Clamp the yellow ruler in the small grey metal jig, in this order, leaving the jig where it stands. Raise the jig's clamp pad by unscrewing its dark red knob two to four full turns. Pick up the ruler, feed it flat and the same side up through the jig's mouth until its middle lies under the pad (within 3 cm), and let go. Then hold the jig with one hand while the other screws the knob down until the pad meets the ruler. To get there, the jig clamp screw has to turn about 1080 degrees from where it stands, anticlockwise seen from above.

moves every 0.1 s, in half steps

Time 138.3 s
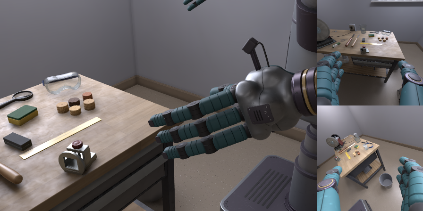C528 R540575664417545466483537591202t500381732i537616735m500616735r463616735e660440665 L518595416426541552558500582202t500620732i537383734m500383734r463383734e569454407

R503496500 L503496500
R503500500 L503500500
R503508500e498512501 L503508500e499512498
R504518499e498524501 L503518500e500524500
R504530499e500536500 L503530500e500536500
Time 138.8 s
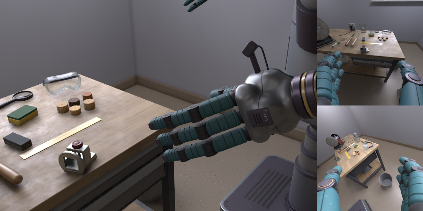C528 R540578664417545466483537591202t500381732i537616735m500616735r463616735e659442665 L518597416426542552558500582202t500620732i537383734m500383734r463383734e569456407

R503538500e498544501 L503538500e499544498
R503548500e496552505 L504548499e499552496
R503550500e495554506 L503550500e498554494
R503544500e498550504 L503544500e498550497
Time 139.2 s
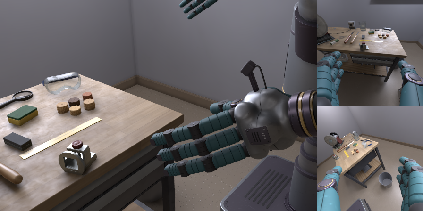C528 R540588664417545466483537591202t500381732i537616735m500616735r463616735e659452666 L518607416426542553558500582202t500620732i537383734m500383734r463383734e569466406

R503540500e498544501 L503538500e498544501
R504540499e498544501 L504538499e498542501
R504538499e498542501 L503536500e500540500
R503534500e500540500 L502534499e500540500
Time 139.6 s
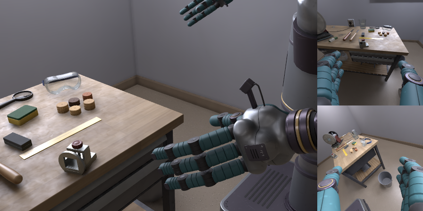C528 R540597664417545466483537591202t500381732i537616735m500616735r463616735e659461666 L518616416426541553558500582202t500620732i537383734m500383734r463383734e569475406

R503536500e497542500 L502538499e500542500
R503538500e497544500 L503538500e498544501
R502540499e498546501 L503540500e498544501
R503540500e498546501 L503540500e500544500
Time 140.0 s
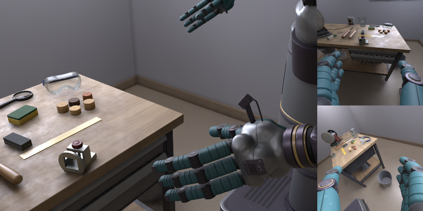C528 R540604664417545466483537591202t500381732i537616735m500616735r463616735e659469666 L518624416426541553558500582202t500620732i537383734m500383734r463383734e569484406

R503542500e498546501 L503540500e499546498
R503540500e498546501 L503538500e500544500
R503538500e498544501 L503538500e498544501
R504540499e498544501 L503540500e500544500
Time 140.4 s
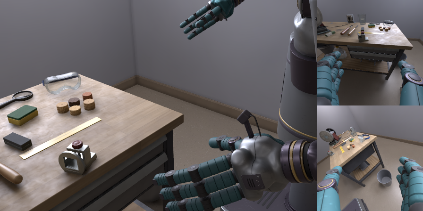C528 R540614664417545466483537591202t500381732i537616735m500616735r463616735e659478666 L518634416426541552558500582202t500620732i537383734m500383734r463383734e569493406

R503538500e498544501 L503538500e500544500
R503540500e498544501 L503538500e500544500
R503538500e497542500 L503536500e498542501
R503536500e499540498 L503534500e498540501
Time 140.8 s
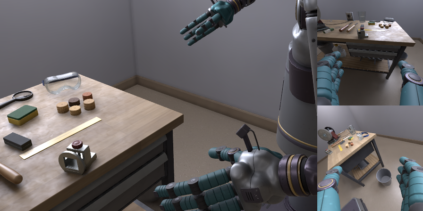C528 R540623665417545466483537591202t500381732i537616735m500616735r463616735e659487666 L518643416426541552558500582202t500620732i537383734m500383734r463383734e569502406

R502528499e502536496 L502528499e501534504
R503516500e504526495 L502518499e501524504
R504506499e500512497
R503498500
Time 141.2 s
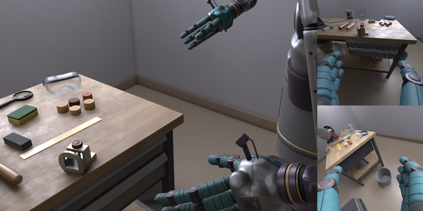C528 R540628664417545466483537591202t500381732i537616735m500616735r463616735e660492665 L518647416426541552558500582202t500620732i537383734m500383734r463383734e569506407

L503498500
hold
hold
hold
Li500493498r500493498
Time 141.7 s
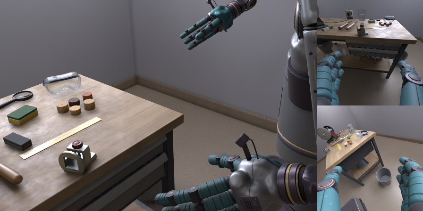C528 R540628664417545466483537591202t500381732i537616735m500616735r463616735e660492665 L518647416426541552558500582202t500620732i537383734m500383734r463383734e569507407

Li500480491r500480491
Li500470485r500470485
Li500469482r500469482
Li500474483r500474483
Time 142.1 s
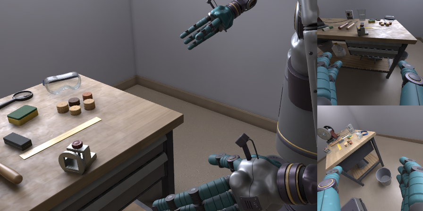C528 R540628664417545466483537591202t500381732i537616735m500616735r463616735e660492665 L518647416426542552558500582202t500620732i537354720m500383734r463354720e569506407

Li500482486r500482486
hold
hold
hold
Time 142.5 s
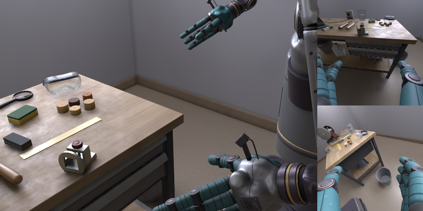C528 R540628664417545466483537591202t500381732i537616735m500616735r463616735e660492665 L518647416426542552558500582202t500619732i537336707m500383734r463336707e569506407

Ri500507497r500507497
Ri500520491r500520491
Ri500531484r500531484
Ri500539476r500539476
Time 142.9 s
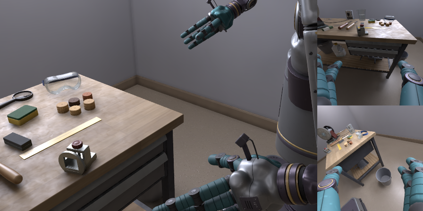C528 R540628664417545466483537591202t500381732i537641723m500616735r463641723e660492665 L518647416426542552558500582202t500619732i537336707m500383734r463336707e569507407

hold
hold
Ri500505495r500505495
hold
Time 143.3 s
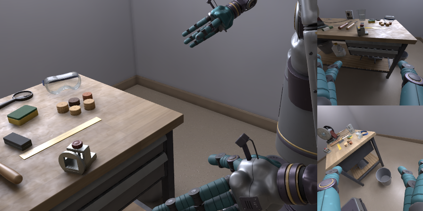C528 R540628664417545466483537591202t500380732i537662708m500616735r463662708e660492665 L518647416426542552558500582202t500619732i537336707m500383734r463336707e569507407

R502496499t500502500m500498500 Lt500498500m500502500
R496496488501498502500t500508500m500493500 L497492502500498497500t500492500m500508500
R487496472502496503500t500512500i500501500m500488500r500501500 L492488506501494494500t500488500m500512500
R472498449504492505500t500511500m500489500 L480478513501490492500t500489500m500511500
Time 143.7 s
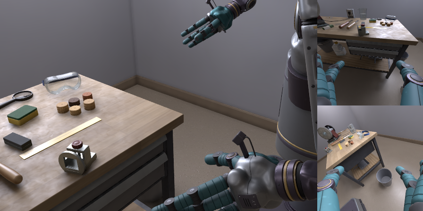C528 R539627662417544465481536591192t500388732i537665706m500609735r463665706e659492665 L517647416426543551556499583192t500612732i537336707m500391735r463336707e569505408

R458498427505488506500t500509499m500489499 L469470518500484487500t500492500m500511500
R451498410506484508500t500507500m500489500 L461464521502482483500t500494500m500511500
R447496405506484508500t500506500m500489500 L460462520501482482500t500494500m500511500
R449496404506484508500t500506500m500488500 L460462520501482482500t500493499m500511499
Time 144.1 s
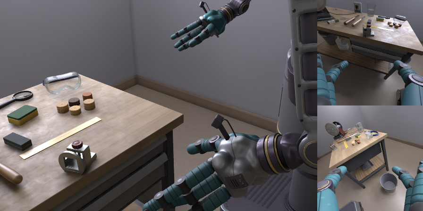C528 R527627642419541458468530590165t500399732i537664707m500593735r463664707e652495665 L508640420425552541543491590166t500601733i537336707m500407735r463336707e567492419

R447494402506484508500t500507500m500489500 L460462520501482482500t500493499m500511500
R447496402506484508500t500508500m500489500e447516489 L461462521501482482500t500492499m500512500
R447496402506484508500t500508500m500488500e445516486 L459462523501482482500t500492500m500513500
R446494403506484508500t500509499m500488500e445518486 L459462523500480483500t500491500m500512500
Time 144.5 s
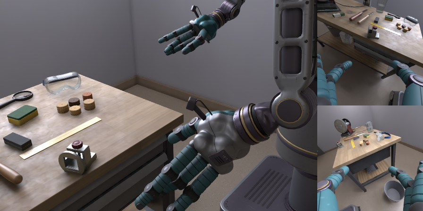C528 R516627621422538450456524586142t500408732i537664707m500578735r463664707e642498663 L499634425428561532528483595142t500592732i537336707m500422734r463336707e568477434

R447494405506484508500t500509499m500488500e445520486 L458462521501482484500t500491500m500512500
R447494405507484510500t500509500m500488500e443520483 L460462520502482483500t500491500m500512500
R449498404507484510500t500509500m500488500 L461466519501482482500t500490500m500512500
R447494402506486508500t500510500m500488500 L461466521501482482500t500490500m500512500
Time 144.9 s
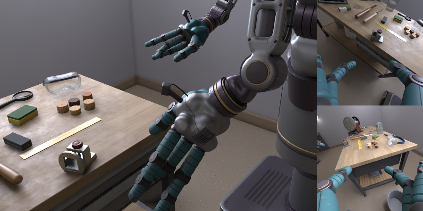C528 R506627603426536443445518582120t500417732i537664707m500565735r463664707e631502659 L492629428432569524513479597120t500584732i537336707m500435734r463336707e573466447

R447494405506486508500t500511500m500488500 L461466521500482483500t500489500m500512500
R447494405506486508500t500511500m500488500 L463468520501482484500t500490500m500512500
R447494405507486510500t500510500m500495500 L463470520502482483500t500490500m500512500
R446494403507486510500t500510500m500495500 L464472519501482482500t500490500m500512500
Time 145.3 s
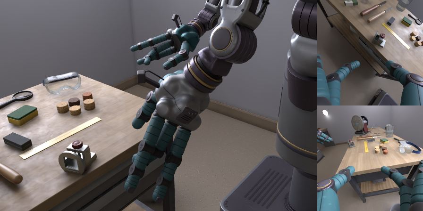C528 R494627582431534436435511575095t500429732i537664707m500552735r463664707e618507654 L483623432439578516496477597094t500572732i537336707m500449735r463336707e578460457

R446496403509486508500t500511500m500498500 L464474519501482482500t500488500m500512500
R449496411508486507500t500512500 L468476517501484484500t500488500m500512500
R455492419506488508500t500512500e445518456 L471480514502486486500t500488500m500512500
R459494428505490506500t500502499m500495499 L475482513502486486500t500488500m500505500
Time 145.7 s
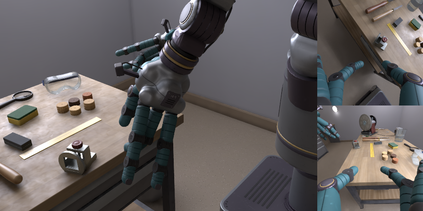C528 R482626561438533429426503567079t500443732i537664707m500550735r463664707e606511646 L476619435449585509480477595063t500557732i537336707m500466735r463336707e580457462

R463496433505490506500t500508498i500496503m500483496r500496503 L475482513500486487500t500488500m500505500
R464494437505492506500t500504500i500499500m500501500r500499500 L474482515502488489500t500488500m500504500
R468496439505492506500t500505500i500499500m500497500r500499500 L472484513502488489500t500488500
R468496439505492506500t500501501i500503497m500509502r500503497 L471486514502488489500t500487500
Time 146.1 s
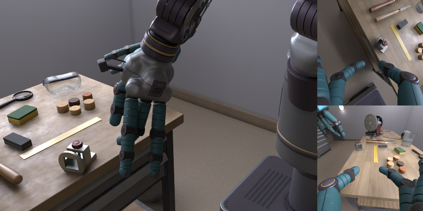C528 R476626549441533426421498562069t500447731i537662708m500545734r463662708e598515638 L471617438455589506470478593047t500545732i537336707m500470734r463336707e579457463

R466498438505492506500 L468486517502488489500t500487500
R465498436506490508500 L463486517502488489500t500495498i500502501m500510497r500502501
R460500423506488508500 L457488519502484486500t500498500i500500499m500500501r500500499
R455502412506488508500e448526429 L455490521501482484500t500496499i500500499m500504499r500500499
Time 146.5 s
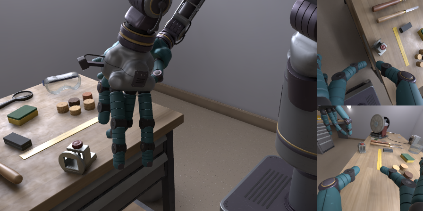C528 R467627532448533421415492553074t500447732i537664706m500549734r463664706e589519629 L461615442464593503457481588033t500535731i537337707m500474734r463337707e574459463

R453506403506490508500 L453494520500482483500t500489497i500506505m500512496r500506505
R455506399505492506500 L453496520501480482500t500498500i500499500m500497500r500499500
R458510399505494506500 L455500521501480482500t500501501i500498499m500493502r500498499
R458512399505496506500 L457502522501480484500
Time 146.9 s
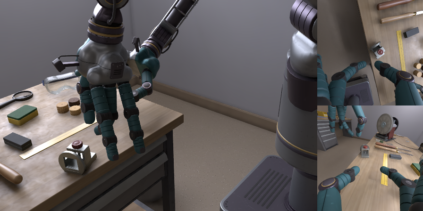C528 R458629513453533418412487546074t500447732i537664706m500549735r463664706e579526613 L453615445476597500444486582028t500530731i537337707m500475733r463337707e563464464

R461516400505496506500 L458506521501482484500
R462518399504496505500 L457506519501482484500
R462520399504496505500e466552413 L457506519502482483500
R463520400502498506500e469554411 L457506519502482483500
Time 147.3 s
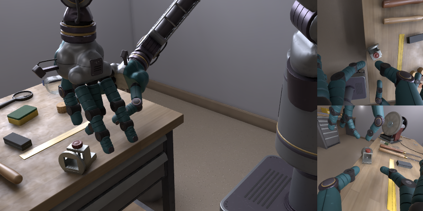C528 R449635489458534416409483539074t500447732i537664706m500549735r463664706e571536596 L443617450491600500430494571033t500532732i537336707m500471735r463336707e549472466

R468518409503498508500 L463506517502484486500
R473514423502498506500 L469504515502486489500
R482508449 L481502511500490493500
R490502470501502504500 L489500508499496496500
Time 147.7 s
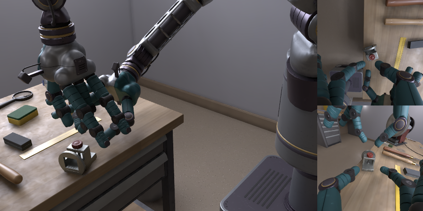C528 R444638475460535415408481535074t500447732i537664706m500549735r463664706e567545581 L437619452500600500423500564033t500532732i537336707m500471735r463336707e538481469

R497496490
hold
hold
R503496500500502500500
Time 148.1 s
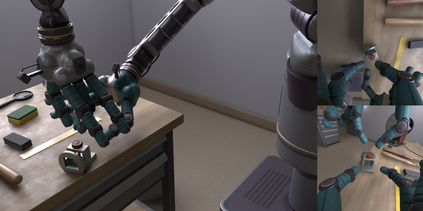C528 R444638474459534416409480536074t500447732i537664706m500549735r463664706e567546580 L437619453500600500423500564033t500532732i537336707m500471735r463336707e536482469

hold
hold
L502494499
hold
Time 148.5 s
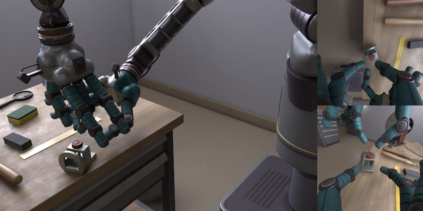C528 R444638473458534416409480537074t500447732i537664706m500549735r463664706e567545580 L436619453500600500423500564033t500532732i537336707m500471735r463336707e537482469

R504494502
R505492504
hold
hold
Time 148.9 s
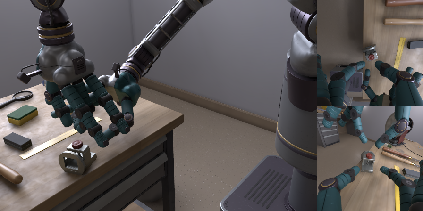C528 R444638474458534416409480537074t500447732i537664706m500549735r463664706e567545581 L436619453500600500423500564033t500532732i537336707m500471735r463336707e537482469

L503496500
hold
R502496496m500502500
R498502487 L503500500
R494512472m500501500 L501504502
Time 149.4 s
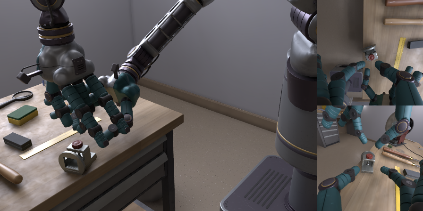C528 R443639472459534416409480536075t500447732i537664706m500551734r463664706e567546579 L436619453500600500423500564033t500532732i537336707m500471735r463336707e536482469

R485526454 L501510502
R480530440 L500514503
R481526437500504503500 L500516503
R482518446500506503500 L501518502
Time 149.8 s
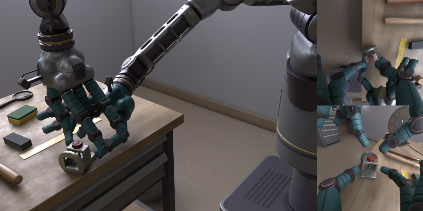C528 R439645460459535415409480536075t500447732i537664706m500551734r463664706e565557568 L435623453500600500423500564033t500532732i537336707m500471735r463336707e535484469

R485508456 L502516503
R489502461 L501516504
R493498473 L500514503
R498498484t500504495m500496496 L500512503
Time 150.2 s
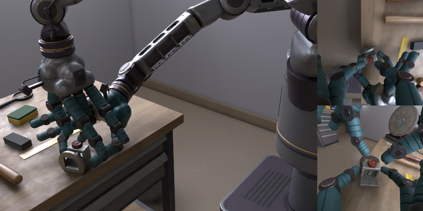C528 R436647453458535416409480537075t500447732i537664706m500550734r463664706e566563561 L435628454500600500423500564033t500532732i537336707m500471735r463336707e533485469

R499494496t500509486m500491485 L501506502
Rt500512479m500488479
R503498500t500508492i500499501m500498500r500499501 L503498500
Rt500502505i500495505m500495506r500495505
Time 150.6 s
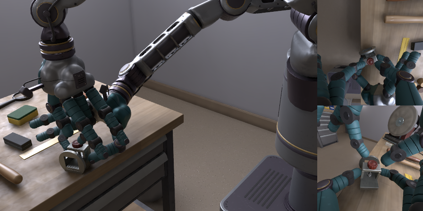C528 R436647453457534416410480538059t500456717i537663707m500543723r463663707e566564560 L435629454500600500423500564033t500532732i537336707m500471735r463336707e532486469

Rt500505508i500491507m500488506r500491507
Rt500506505i500490508m500482497r500490508
R504498499t500509497i500490508m500483492r500490508
Ri500490507r500490507
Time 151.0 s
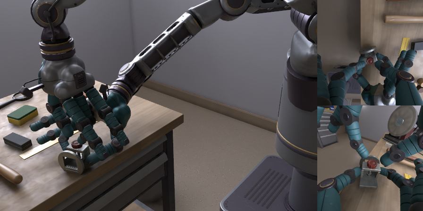C528 R436647453458534416410480538056t500456724i537652716m500540726r463652716e566564560 L435629454500600500423500564033t500532732i537336707m500471735r463336707e532486469

Rt500510495i500489507m500485493r500489507
Ri500489507r500489507
Rt500509497i500489507r500489507 L506492501
Ri500489506r500489506 L507490500
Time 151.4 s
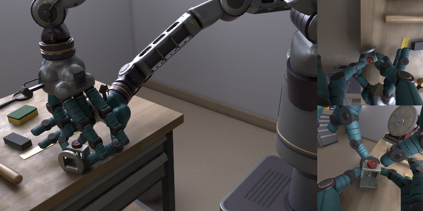C528 R436647453458534416410480538055t500456723i537638725m500540725r463638725e566564560 L435628454500600500423500564033t500532732i537336707m500471735r463336707e532486469

Ri500489506r500489506
Ri500489506r500489506
hold
hold
